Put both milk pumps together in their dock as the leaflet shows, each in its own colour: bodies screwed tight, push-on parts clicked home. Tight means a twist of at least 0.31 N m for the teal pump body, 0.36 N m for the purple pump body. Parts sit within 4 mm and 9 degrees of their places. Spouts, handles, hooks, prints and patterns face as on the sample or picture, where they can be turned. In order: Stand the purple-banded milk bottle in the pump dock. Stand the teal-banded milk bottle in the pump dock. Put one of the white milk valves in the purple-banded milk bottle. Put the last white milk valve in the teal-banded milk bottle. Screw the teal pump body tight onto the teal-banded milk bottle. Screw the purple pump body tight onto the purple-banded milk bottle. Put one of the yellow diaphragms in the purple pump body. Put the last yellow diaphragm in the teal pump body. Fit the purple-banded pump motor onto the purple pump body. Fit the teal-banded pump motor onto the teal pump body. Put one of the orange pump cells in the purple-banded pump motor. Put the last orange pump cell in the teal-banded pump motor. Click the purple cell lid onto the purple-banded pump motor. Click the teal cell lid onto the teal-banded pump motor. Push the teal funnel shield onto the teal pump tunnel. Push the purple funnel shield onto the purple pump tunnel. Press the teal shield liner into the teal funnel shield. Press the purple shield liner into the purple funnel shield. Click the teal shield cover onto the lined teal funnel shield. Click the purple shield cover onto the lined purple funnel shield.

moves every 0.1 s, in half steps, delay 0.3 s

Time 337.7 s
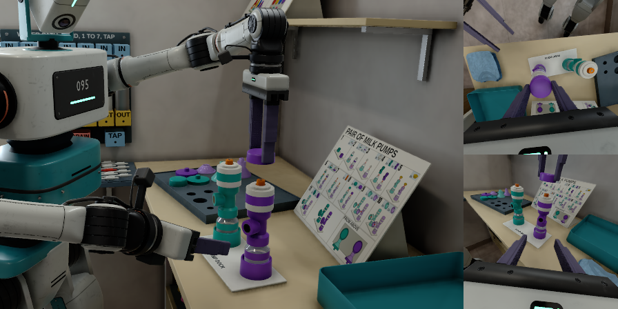C514 R492595462550541576584500445073e389550388 L517566500500600501465499594057e483514565

hold
L498510501
L500522503
L500528503
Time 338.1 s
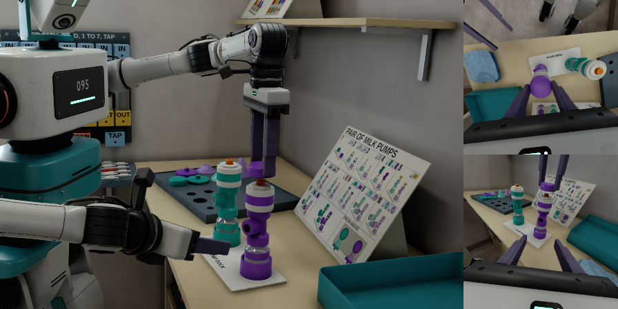C514 R492595462550541576584500445073e389550388 L518571499501600500465500594057e484517565

L500526500
L500526500
L498528501
L500526500
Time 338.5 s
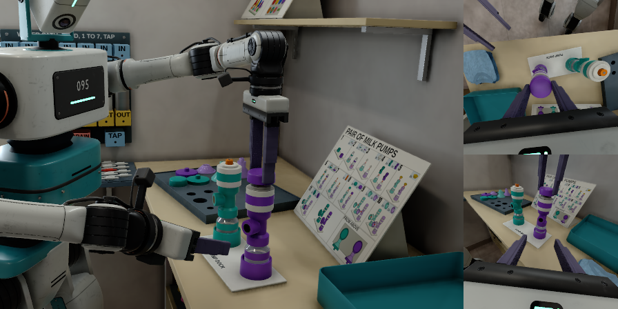C514 R492595462550541576584500445073e389550388 L518576500501600500465500594057e484520566

L500530500
L503532500
L503530500
L501518502
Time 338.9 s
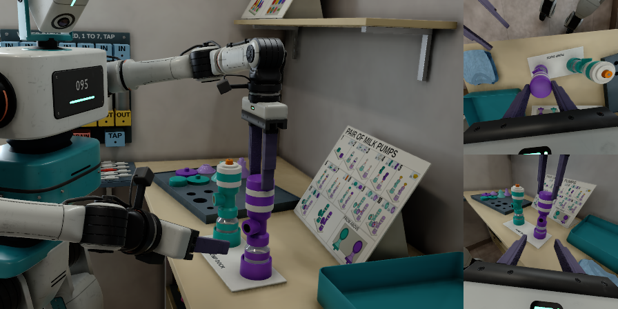C514 R492595462550541576584500445073e389550388 L517578500501600500465500594057e485522567

L500508500
L500504500
L500504500
hold
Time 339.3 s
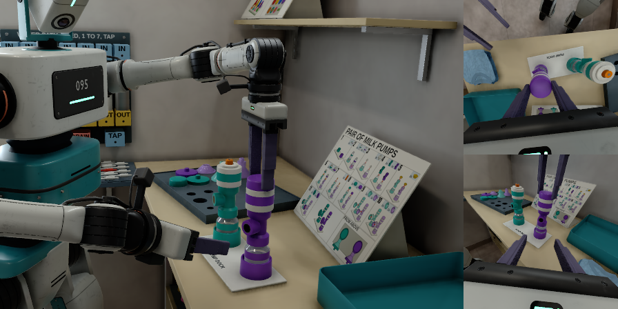C514 R492595462550541576584500445073e389550388 L517578500501600500465500594057e485522567

hold
L500500500500500500500
hold
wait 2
L500500500500500500514
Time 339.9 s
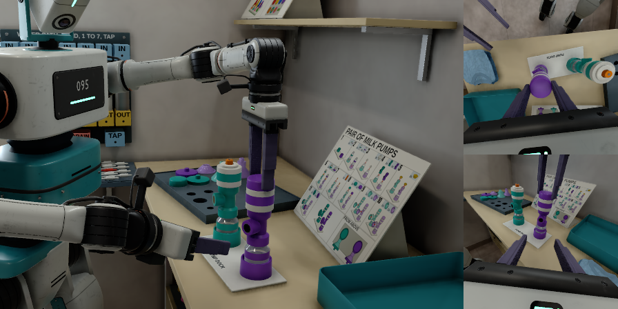C514 R492595462550541576584500445073e389550388 L517578500501600500465500594057e485522567

hold
hold
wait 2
L500486500
L501466504500500503504
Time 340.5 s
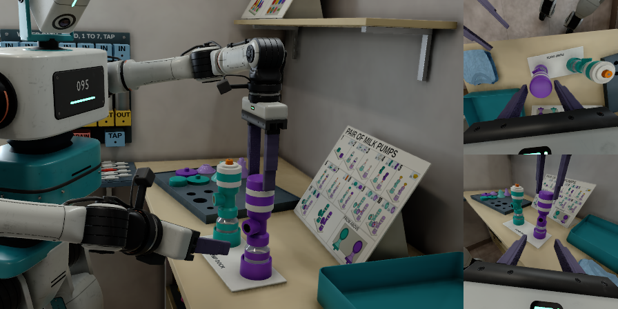C514 R492595462550541576584500445073e389550388 L517578500501600500465500594071e485522567

L501452524
L498448550500496500500
L499472577500494500500
L498508595500494500500e505504598
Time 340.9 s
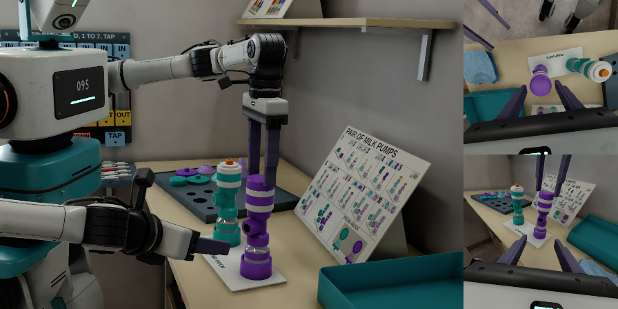C514 R492595462550541576584500445073e389550388 L518575500500600500465500594075e485520566

L496530605501492502500
L491530606501492502500
L489530603501492502500
L486530602501492502500
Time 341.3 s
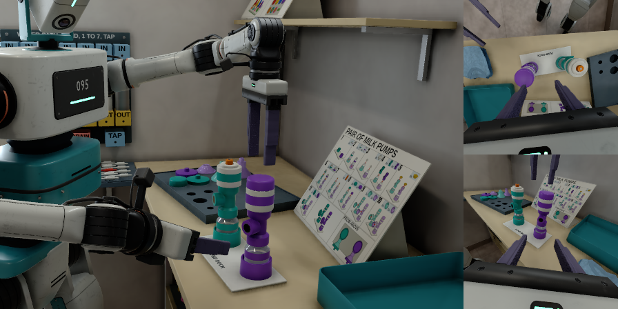C514 R492595462550541576584500445073e389550388 L517569515501600500462500592075e486518582

L482532600501492502500e472520593
L479530600500492500500e463516592
L475530601501492502500e456520590
L472532601501492502500e450518585
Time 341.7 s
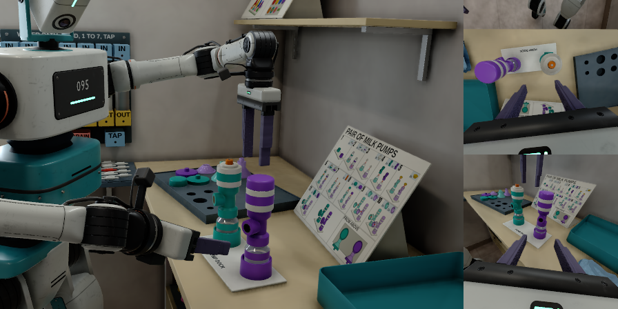C514 R492595462550541576584500445073e389550388 L515576539500600500456500590075e483523605

L470532597501492502500
L466530596501492502500
L461532596501492502500
L459532593501492502500
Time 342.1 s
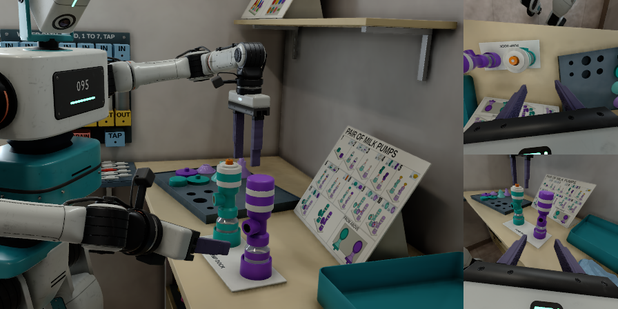C514 R492595462550541576584500445073e389550388 L510583561501600500450500587075e473528625

L455530591501492502500
L452530591500492500500
L448532589500492500500
L444532587501492502500
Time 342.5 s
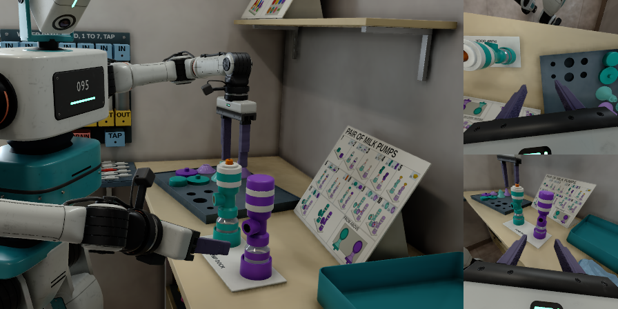C514 R492595462550541576584500445073e389550388 L502590582500600500445500584075e458532642

L443530586501492502500
L441530584501492502500
L437530582501492502500
Re500498500 L435530579501492502500e392506511
